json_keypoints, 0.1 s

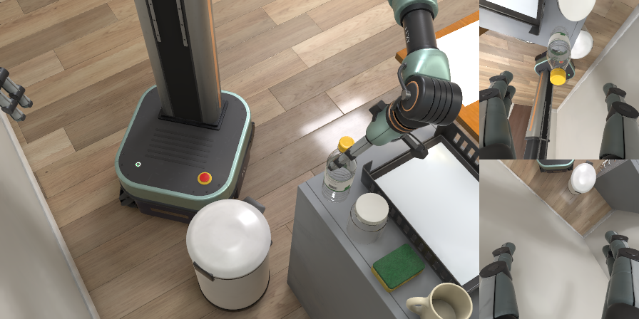R 615 14 1280, 0 0 -100, 0 100 0, 126, tips 0 -75 146, 12 74 147, -12 74 147. L 362 561 974, -20 -35 -91, 87 -50 0, 126, tips 0 75 145, 12 -74 147, -12 -74 147. Camera 972 512 1890, -49 -16 -86, -25 97 -4
{"right": {"points": [614.9, 14.1, 1400.4, 614.7, -59.2, 1280.6, 614.6, 86.9, 1280.3], "thumb": [0.0, -74.9, 145.6], "index": [11.5, 73.6, 146.7], "middle": [-11.5, 73.6, 146.7]}, "left": {"points": [386.1, 602.9, 1083.9, 425.2, 524.2, 974.4, 298.6, 597.1, 974.1], "thumb": [0.0, 75.1, 145.4], "index": [11.5, -74.1, 146.5], "middle": [-11.5, -74.1, 146.5]}}

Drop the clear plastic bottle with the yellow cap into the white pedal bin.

{"right": {"points": [615.0, 14.1, 1400.4, 614.9, -59.1, 1280.5, 614.8, 87.0, 1280.3]}, "left": {"points": [383.2, 598.9, 1062.4, 421.5, 520.6, 952.8, 296.7, 592.4, 952.6], "thumb": [0.0, 70.1, 145.4], "index": [11.5, -69.1, 146.5], "middle": [-11.5, -69.1, 146.5]}}
